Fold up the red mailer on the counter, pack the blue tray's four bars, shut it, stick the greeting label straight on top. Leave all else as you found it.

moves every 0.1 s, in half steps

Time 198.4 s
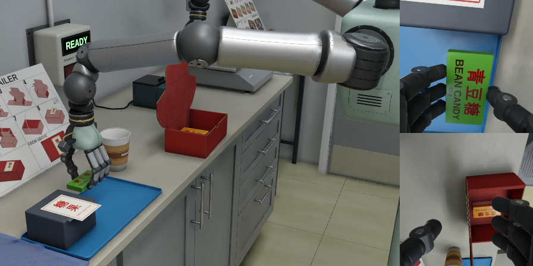C522 R499619700494597475594497465056t500463645i523536647m500536647r477536647e578541688 L431653551499600500408499539041t500530645i523471647m500471647r477471646e503565532

L546444541500470498500
L564468562500456498500
L575486577498444500500e506480482
L583494584498440500500e505482494
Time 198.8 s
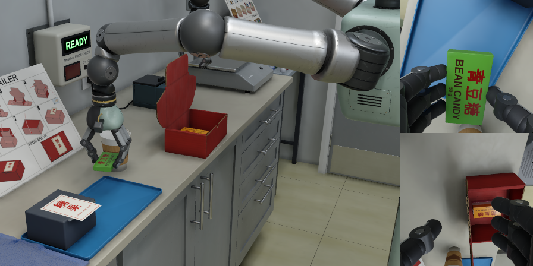C522 R499619700494597475594497465056t500463645i523536647m500536647r477536647e578541688 L443647563499600500400499510041t500530645i523471647m500471647r477471646e505557524

L584496586500438500500e503482508
L582494586502436500500e502480520
L582496586500436500500e499490532
L581494584500438500500e501488536
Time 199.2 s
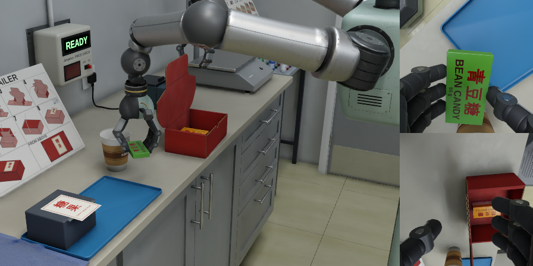C522 R499619700494597475594497465056t500463645i523536647m500536647r477536647e578541688 L463646584499600499409499458041t500530645i523471647m500471647r477471646e505553526

L580496586502438500500e502484546
L580496586502438500500e501488552
L580494586500438500500e503492558
L576496587500442500500e505492571
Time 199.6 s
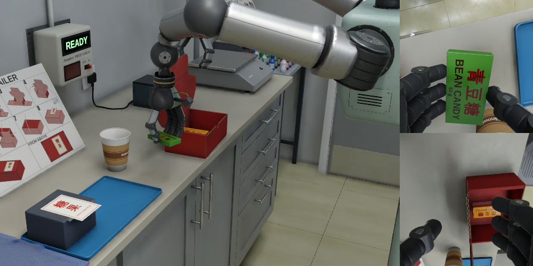C522 R499619700494597475594497465056t500463645i523536647m500536647r477536647e578541688 L478646601500600500434500425041t500530645i523471647m500471647r477471646e506550536

L570496591500448500500e507502577
L561496600502458500500e512504587
L552500605502470500500e523498603
L544500613500482500500e532502613
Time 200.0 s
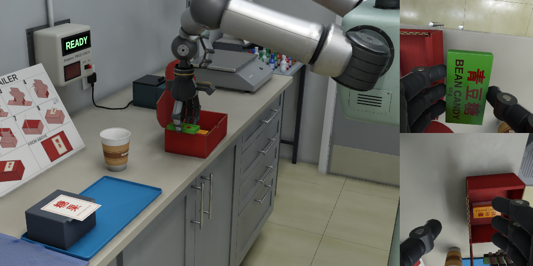C522 R499619700494597475594497465056t500463645i523536647m500536647r477536647e578541688 L493646626500600500462500407041t500530645i523471647m500471647r477471646e509549554

L535498618500490502500e539516618
L529500619e551524621
L527506619e565530625
L523518603502500500500
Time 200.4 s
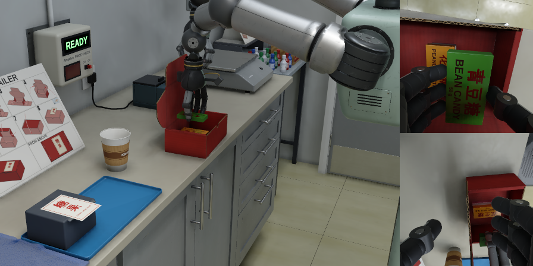C522 R499620701494597475594497465056t500463645i523536647m500536647r477536647e578541688 L499647649500600499465499406041t500530645i523471647m500471647r477471646e521553581

L519530578
L510520539
L503504508
L499498494
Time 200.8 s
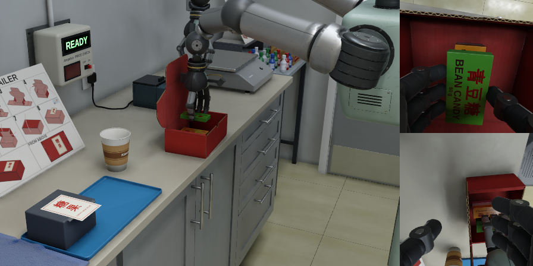C522 R499620701494596475593497465056t500463645i523536647m500536647r477536647e578541688 L502651661500600499465499406041t500530645i523471647m500471647r477471646e529559593

hold
L502502496
L502522496
L502540496
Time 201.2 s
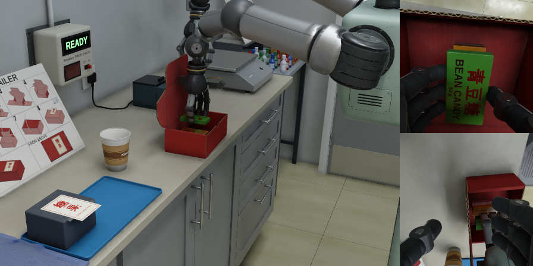C522 R499619701493597475594497465056t500463645i523536647m500536647r477536647e578541688 L502655660500600500465500406041t500530645i523471647m500471647r477471646e529560593

L500538496
L501528494
L503518494
L503512494
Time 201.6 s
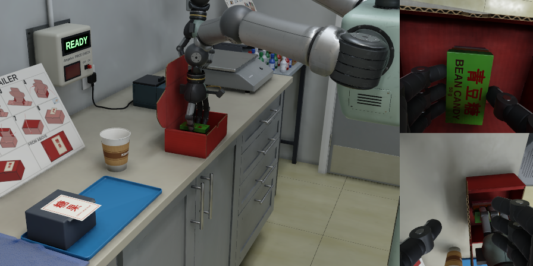C522 R499619701494597475594497465056t500463645i523536647m500536647r477536647e578541688 L501661660500600500465500406041t500530645i523471647m500471647r477471646e528565594

hold
L502500496
hold
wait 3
L501498494
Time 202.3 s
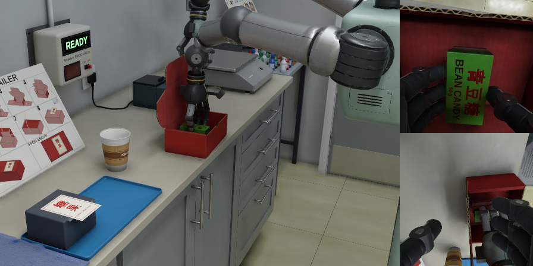C522 R499619701494597475594497465056t500463645i523536647m500536647r477536647e578541688 L501661661500600500465500406041t500530645i523471647m500471647r477471646e529566594

L497498492
hold
L501498494
L503498494
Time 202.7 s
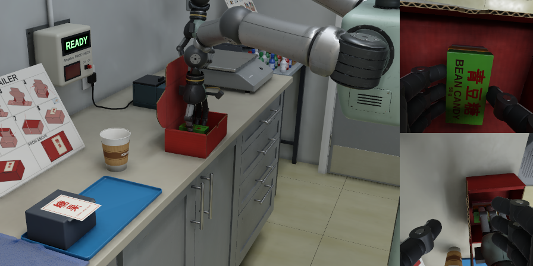C522 R499619701494597475594497465056t500463645i523536647m500536647r477536647e578541688 L501661660500600500465500406041t500530645i523471647m500471647r477471646e528566593

hold
Lt500491498i500505499m500505499r500504499
Lt500496500i500502500m500502500r500502500
Lt500501500i500499500m500499500r500499500
hold
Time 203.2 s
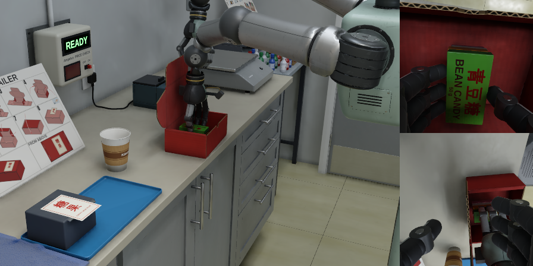C522 R499619701494597475594497465056t500463645i523536647m500536647r477536647e578541688 L501661660500600500465500406043t500531645i523471647m500471647r477471647e528565593

Li500499500m500499500r500499500
Lt500501500i500499500m500499500r500499500
Lt500502500i500498500m500498500r500498500
Lt500506500i500494500m500495500r500495500
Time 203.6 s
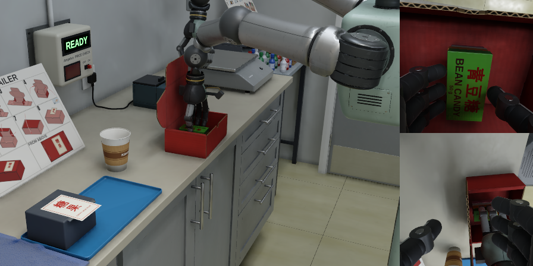C522 R499619701494597475594497465056t500463645i523536647m500536647r477536647e578541688 L501661660500600500465500406047t500533645i523469647m500469647r477469647e528565593

Lt500505500m500495500
hold
Lr500498500
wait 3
L502496496
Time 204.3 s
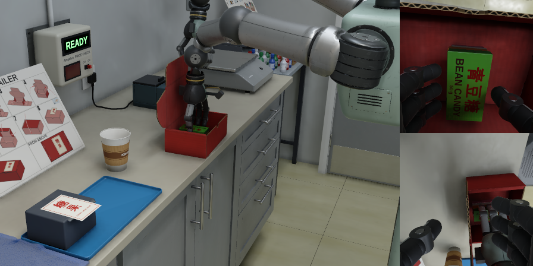C522 R499619701494597475594497465056t500463645i523536647m500536647r477536647e578541688 L501661660500600500465500406055t500537645i523464647m500464647r477464647e528565593

L503468494
L505434488502504500500
L505418468502518500500
L503420446504534500500e466426437
